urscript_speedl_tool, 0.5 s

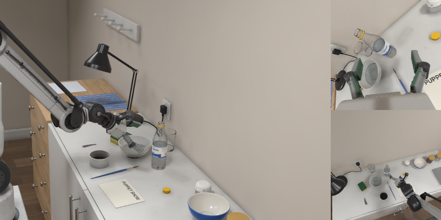R -56 750 1634, 71 57 42, 16 46 -88, 111. Camera 925, 2 36 93, 100 -6 0

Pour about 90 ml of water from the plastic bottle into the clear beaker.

speedl(in_tool([-0.049, -0.027, 0.092, 0.03, 0.24, -0.83]), a=5)
rq_move(33)
